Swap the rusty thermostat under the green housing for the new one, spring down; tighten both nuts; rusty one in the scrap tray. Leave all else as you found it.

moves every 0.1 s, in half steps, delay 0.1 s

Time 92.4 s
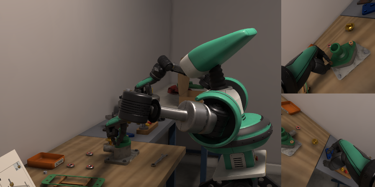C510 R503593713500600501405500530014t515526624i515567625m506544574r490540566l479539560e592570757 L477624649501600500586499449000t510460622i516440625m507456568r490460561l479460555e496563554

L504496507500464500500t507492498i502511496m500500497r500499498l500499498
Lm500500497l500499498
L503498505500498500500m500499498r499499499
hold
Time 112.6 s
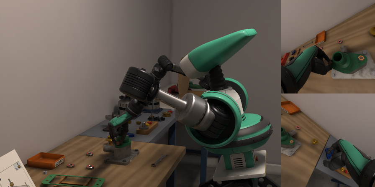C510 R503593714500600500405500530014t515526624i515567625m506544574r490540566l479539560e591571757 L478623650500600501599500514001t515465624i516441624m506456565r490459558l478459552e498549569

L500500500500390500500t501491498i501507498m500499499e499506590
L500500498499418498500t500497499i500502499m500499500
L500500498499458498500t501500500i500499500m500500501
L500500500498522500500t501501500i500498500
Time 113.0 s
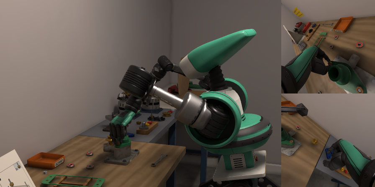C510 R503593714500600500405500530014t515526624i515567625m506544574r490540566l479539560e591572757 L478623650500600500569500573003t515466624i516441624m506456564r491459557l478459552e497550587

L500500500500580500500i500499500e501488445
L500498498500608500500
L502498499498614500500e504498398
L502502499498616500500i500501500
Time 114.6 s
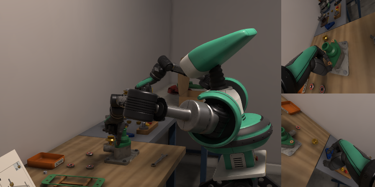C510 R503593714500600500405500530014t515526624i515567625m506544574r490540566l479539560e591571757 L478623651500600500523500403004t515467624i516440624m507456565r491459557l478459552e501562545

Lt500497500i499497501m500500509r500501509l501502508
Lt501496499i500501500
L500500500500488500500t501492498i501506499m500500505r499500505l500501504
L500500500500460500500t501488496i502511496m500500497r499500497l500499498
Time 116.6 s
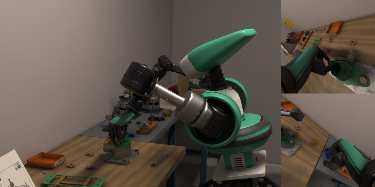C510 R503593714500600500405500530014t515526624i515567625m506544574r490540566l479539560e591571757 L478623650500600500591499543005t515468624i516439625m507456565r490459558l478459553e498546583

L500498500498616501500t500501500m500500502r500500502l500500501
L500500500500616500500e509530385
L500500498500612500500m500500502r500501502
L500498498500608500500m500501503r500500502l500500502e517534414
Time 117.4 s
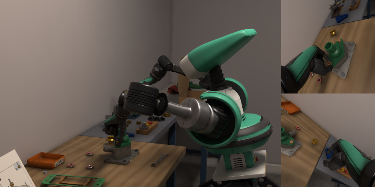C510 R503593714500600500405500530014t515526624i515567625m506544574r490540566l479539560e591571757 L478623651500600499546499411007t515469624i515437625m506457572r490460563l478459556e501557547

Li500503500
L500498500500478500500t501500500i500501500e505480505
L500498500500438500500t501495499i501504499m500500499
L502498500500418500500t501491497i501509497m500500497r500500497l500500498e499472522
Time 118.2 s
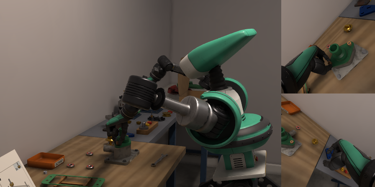C510 R503593713500600500405500530014t515526624i515567625m506544574r490540566l479539560e591571757 L478623650501600501590499455001t514464624i516441625m506456571r491460562l479461557e500553554

L500498500500386500500m500500497r500500497l500500498
L500500500498384500500t504488496m500500497r500500497l500500498e493484616
L500502500498384500500
L502500500498392500500t503491498i500506498e500506595
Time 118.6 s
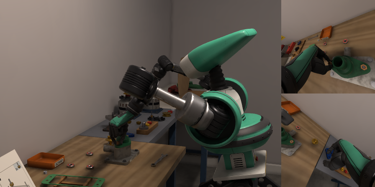C510 R503593714500600500405500530014t515526624i515567625m506544574r490540566l479539560e591571757 L478623650500600501593499536001t513465624i517442625m506456567r491460559l479460554e497548575

L502500500498420500500t501497499i500502499m500500501r500500501l500500501
Lt500501500i500499500
L500500498500530500500t500501500i500499500
L500500498500584500500t500502500i500498500
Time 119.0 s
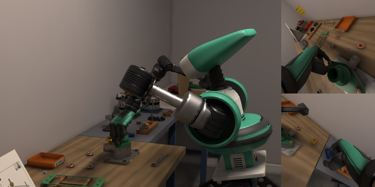C510 R503593714500600500405500530014t515526624i515567625m506544574r490540566l479539560e591571757 L478623650500600500570500572003t513466624i516441625m506456568r491460559l479460554e497549588

L500498498498610500500t500502500i500498500e503490412
L502498499498614500500i500498500
L502498500498616500500i500499500e508512391
L500498500500616500500t501501500m500500501r500500501l500500501
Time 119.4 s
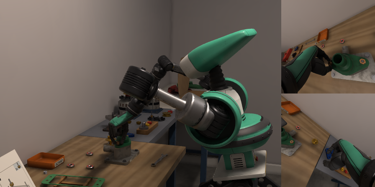C510 R503593714500600500405500530014t515526624i515567625m506544574r490540566l479539560e591571757 L478623650501600500600499502007t513469624i516439625m506456568r491460560l479460554e497548572

L500498500500614500500m500500502r500500502l500500502e517530397
L500500498500608500500t501501500i499499500m500501503r500499503l500501503
L500498500502600500500t501500500m500501504r499499503l500501504
L498500500502592500500r499500503l500500502
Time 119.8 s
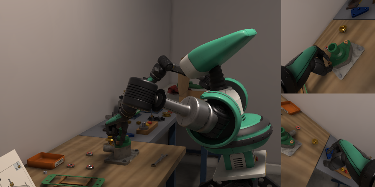C510 R503593714500600500405500530014t515526624i515567625m506544574r490540566l479539560e591571757 L478623650501600499571499430008t514469624i516438625m506457570r491460562l478461557e500554552

L498498500502578500500t501495500i500503500m500500503r500500503l500500502
L498498500502558500500i500504500e498522491
L500498502500524500500
L500500500500474500500t500497499
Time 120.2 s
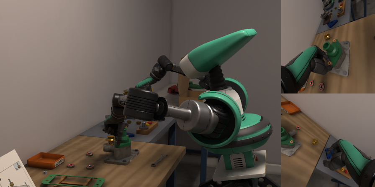C510 R503593714500600500405500530014t515526624i515567625m506544574r490540566l479539560e591571757 L478623650500600500529500404003t515466624i516440625m506457574r490460565l478461559e501561545

L502500500500436498500t501493498i501506498m500500498r500500499l501499499
L502498500502416499500t502488496i502511496m500500497r500500497l501499497
L500498500502406500500i502512496m500500497
L500498500502400500500t502488496m500500497r500500497l501500497
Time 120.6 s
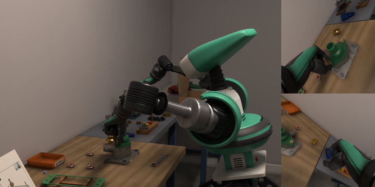C510 R503593714500600500405500530014t515526624i515567625m506544574r490540566l479539560e591571757 L478623650501600500569499427001t514464624i516441625m506457572r491460563l479460557e501557548

L501498502500392500500m500500497r500500497e483464586
L500500502500386500500m500500497l500500498
L500500500500384502500m500500497r499500497l500500498e489474615
L500500500498384500500
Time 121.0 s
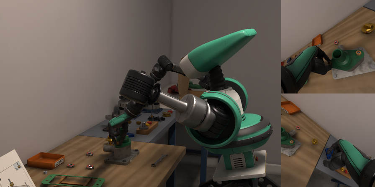C510 R503593714500600500405500530014t515526624i515567625m506544574r490540566l479539560e591571757 L478623650501600501600499498001t514465624i516442625m506456568r491460560l479460555e498550564

L500500500498386500500t503488496m500500497r500499497l500499498e497498606
L500500500498394500500t502492498i501507498m500500498r500499499l500500499
L500500500498424500500t500498500i500501500m500500501r500500501l500500501e502506560
L500500500500470500500t500501500i500499500e506492524
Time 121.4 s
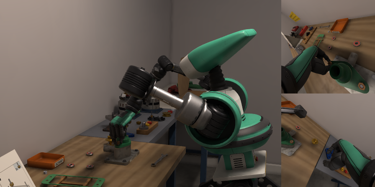C510 R503593714500600500405500530014t515526624i515567625m506544574r490540566l479539560e591572757 L478623650500600500573500568002t514465624i516442625m506456565r490459558l479460553e497550585

L500500498500536500500i500498500
L500500498498588500500t501501500i500498500e503484437
L500498498498610500500
L502498500498614500500e505500396
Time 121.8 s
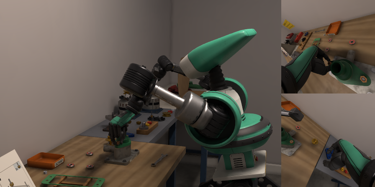C510 R503593714500600500405500530014t515526624i515567625m506544574r490540566l479539560e591571757 L478623650500600500591500541005t514468624i516439625m506456567r490460559l478460554e497547582

L502498500498616500500t500500499
L500498500500616500500e512526390
L500498498500612500500
L500498498500608500500t500501500m500500502r500500502l500500502
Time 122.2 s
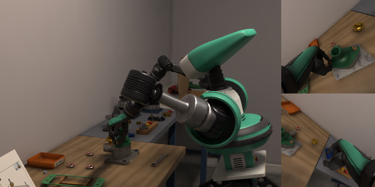C510 R503593714500600500405500530014t515526624i515567625m506544574r490540566l479539560e591571757 L478623650501600499591499459005t514468624i516439625m506456567r490460559l478460554e499550560

L500500500500598500500i499499500m500501503e511536437
L498500501502588500500m500501503r500500502
L498498501502576500500m500500502r500500502l501500502
L498498500502556500500m500500502r500500502l501501502
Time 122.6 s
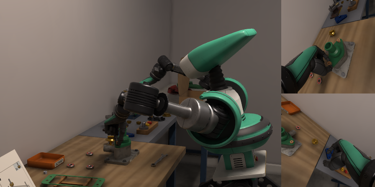C510 R503593714500600500405500530014t515526624i515567625m506544574r490540566l479539560e591571757 L478623650500600499545499410006t514468624i515438625m507457570r490460562l478460556e501557547

L500498500500534498500t501501501m500500502r500500502l501501502
L500500500500516498500m500500502r500500502l500500502
L500500500m500500502r500500502
Lm500499502r500500502l500500501
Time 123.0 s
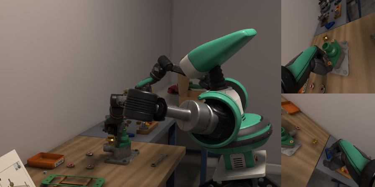C510 R503593714500600500405500530014t515526624i515567625m506544574r490540566l479539560e591571757 L478623651500600500524500403007t515469625i515437625m507457572r490460564l479461559e501562546

hold
Lt500495500i501504500
Lt500495499i500503499
L502498500500490500500t500498500i500501500e504486501
L502498500500458500500t500498500i500501500
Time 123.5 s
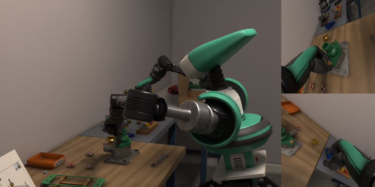C510 R503593714500600500405500530014t515526624i515567625m506544574r490540566l479539560e591571757 L478623651500600500525500403004t515466625i516440625m507456574r490460566l479461559e501562546

L502498499500430500500t501493498i501506498m500500499r500500499l500500499
L502500499500414500500t501488496i502511496m500500497r500500497l500500497
L500500500500406500500t502486496i502513496l501500497
L500498502501400502500t502488496m500500497r500500497
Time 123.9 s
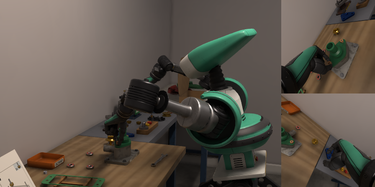C510 R503593714500600500405500530014t515526624i515567625m506544574r490540566l479539560e591571757 L478623650501600500569499427002t515465624i516440625m507456572r490460564l478461557e502555548

L500498502501394502500m500500497r500500497l501499498
L500498500500388500500m500500497l501499498e485470603
L500500500500384500500m500500497r500500497l500500498
L500500500500384500500m500500497r500500497l500500498e493488614
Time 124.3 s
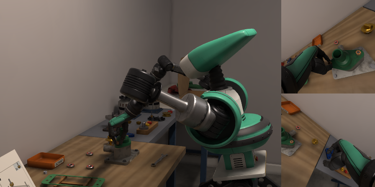C510 R503593714500600500405500530014t515526624i515567625m506544574r490540566l479539560e591571757 L478623650501600501600499497002t515465624i516441625m507456569r490460561l479460555e498549564

L500500500500384500500
L500500500498394500500t501491498i501507498e499508590
L502500500499424498500t500498500i500501500m500500501r500500501l500500501
L502500499499468498500t500501500i500499500
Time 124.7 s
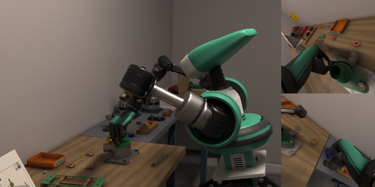C510 R503593714500600500405500530014t515526624i515567625m506544574r490540566l479539560e591571757 L478623650499600500573500568002t515466625i516441625m507456566r491460558l479460553e497549585

L500500498498534500500i500499500
L500500498498588500500t501502500i500498500e503484435
L500498498500612500500
L502498499500616500500
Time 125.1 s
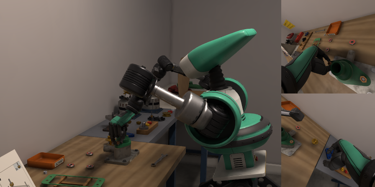C510 R503593714500600500405500530014t515526624i515567625m506544574r490540566l479539560e591571757 L478623650500600500591500541005t515468625i516439625m507456568r491460560l479460554e497548582

L502498500500616500500t500501500m500500502r500500502l501500501e508514391
L500500500498614500500l500500502
L500498500500612500500m500500502
L500500498500608500500i500499500m499500502r500500502l500500502e517536414
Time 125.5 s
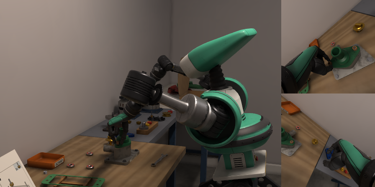C510 R503593714500600500405500530014t515526624i515567625m506544574r490540566l479539560e591571757 L478623650501600499592499460007t515469625i516438626m507456569r491460561l479460555e499550560

L500498500502600500500m499500502r499500503
L498498501502590500500m500500502l500500502
L498500501502576500500t500497500i500503500m500500504r500500503l500501503
L498498500502556500500t500494499i500505499m500500502r500499501l500501502
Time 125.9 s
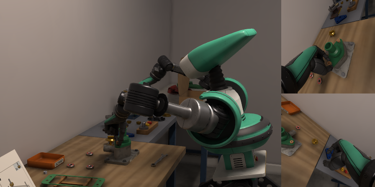C510 R503593714500600500405500530014t515526624i515567625m506544574r490540566l479539560e591571757 L478623650500600499544500410007t515469625i516437626m506456572r490460564l478460558e501558547

L500498500500518498500t500498500i500502500m500500502r500499501
L500498500500468498500t500498499i500502499e505478505
L500500500500434500500t500493498i501507498m500500499r500500499l501500499
L502498500500416500500t501488496i502512496m500500497r500500497l501499497e498470526
